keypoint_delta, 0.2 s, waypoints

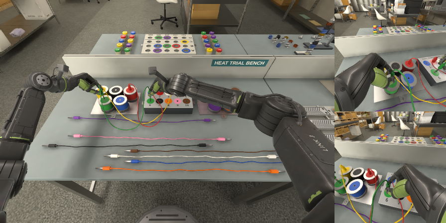R -77 478 518, -61 79 8, 10 -3 99, 2, tips 14 34 124, 16 58 126, 7 45 63, -10 43 56, -22 42 51. L -310 464 514, 61 79 9, 9 4 -100, 3, tips 14 -32 124, 16 -56 125, 7 -45 63, -10 -42 56, -22 -42 51. Base. Head 0 50. Camera 589, 0 77 64, 100 0 0

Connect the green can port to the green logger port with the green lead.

R499509499502502506502502498t503510497i501490497m500500500r500500500l501499501 L501507500498502504498502496t502490497i501509497m500500500r500500500l500500500 B500500500 E497498
